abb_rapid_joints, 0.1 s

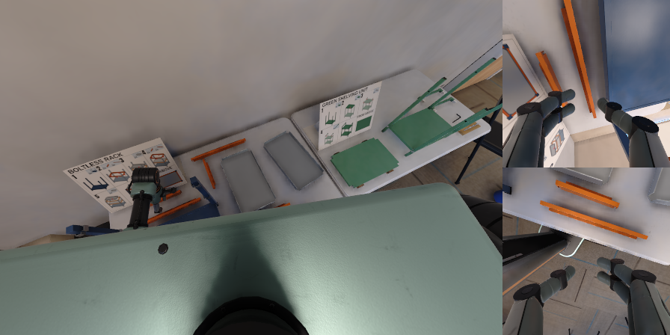R joints -55 10 134 10 -80 60, 124 -243 209, -3 7 -100, 59 -80 -7, 31, tips 0 -25 145, 12 23 146, -12 23 146. L joints -6 15 91 1 -95 1, 343 382 150, -16 24 -96, -99 -3 16, 32, tips 0 25 145, 12 -24 147, -12 -24 147. Torso joints 931. Base. Camera 110 -9 929, 41 -6 -91, -15 -99 0
T_ROB_R: MoveAbsJ [-55.0,10.1,133.9,10.1,-79.7,60.1], vmax, fine, tool0;
T_ROB_R: g_MoveTo 30.9;
T_ROB_R: Set_thumb [0.0,-24.7,145.0];
T_ROB_R: Set_index [11.5,23.3,146.2];
T_ROB_R: Set_middle [-11.5,23.3,146.2];
T_ROB_L: MoveAbsJ [-6.0,14.9,91.4,1.1,-94.7,1.2], vmax, fine, tool0;
T_ROB_L: g_MoveTo 31.7;
T_ROB_L: Set_thumb [0.0,24.7,145.3];
T_ROB_L: Set_index [11.5,-24.1,146.9];
T_ROB_L: Set_middle [-11.5,-24.0,146.8];
Set_torso [930.7];
Set_base [0.0,0.0,0.0];

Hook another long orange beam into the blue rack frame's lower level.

T_ROB_R: MoveAbsJ [-55.0,10.2,133.9,10.2,-79.6,60.2], vmax, fine, tool0;
T_ROB_R: g_MoveTo 31.4;
T_ROB_R: Set_thumb [0.0,-25.0,145.1];
T_ROB_R: Set_index [11.5,24.0,146.1];
T_ROB_R: Set_middle [-11.5,24.0,146.1];
T_ROB_L: MoveAbsJ [-4.7,18.2,81.2,9.9,-87.5,10.2], vmax, fine, tool0;
T_ROB_L: g_MoveTo 31.8;
T_ROB_L: Set_thumb [0.0,24.8,145.3];
T_ROB_L: Set_index [11.5,-24.2,146.9];
T_ROB_L: Set_middle [-11.5,-24.3,146.8];
Set_base [-0.1,0.1,0.0];
